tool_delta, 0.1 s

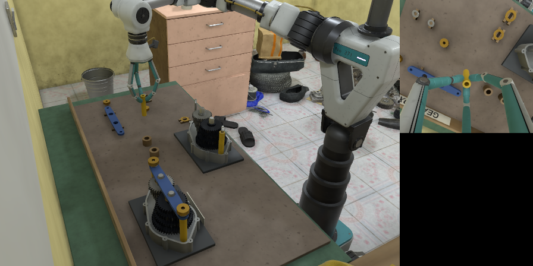R -188 583 1038, -1 100 1, 45 1 -89, 12, tips 0 -12 198, 11 6 199, -11 7 199. Base. Camera 1563, 1 57 82, 100 -1 0

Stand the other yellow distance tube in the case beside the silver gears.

R543538460500501500488t500506498i491495497m509495497 B500500500
